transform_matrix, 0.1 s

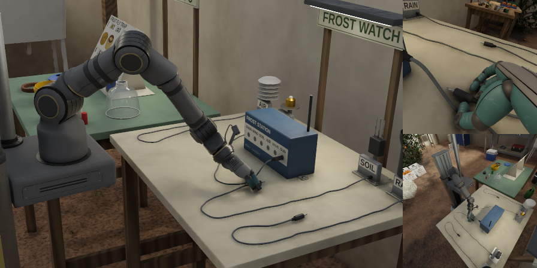R 515 -283 0, 55 -4 -83, -9 -100 -1, 14, tips 15 21 91, 14 58 91, 5 36 62. Camera -318 -1397 728, 47 80 -38, 86 -50 1
matrix: 0.830 -0.086 0.550 0.515 -0.075 -0.996 -0.043 -0.283 0.552 -0.005 -0.834 0.000; gripper: 0.014; thumb: 0.015 0.021 0.091; index: 0.014 0.058 0.091; middle: 0.005 0.036 0.062

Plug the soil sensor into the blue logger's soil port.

matrix: 0.831 -0.086 0.550 0.515 -0.074 -0.996 -0.044 -0.283 0.552 -0.004 -0.834 -0.001; gripper: 0.008; thumb: 0.015 0.026 0.091; index: 0.015 0.053 0.091
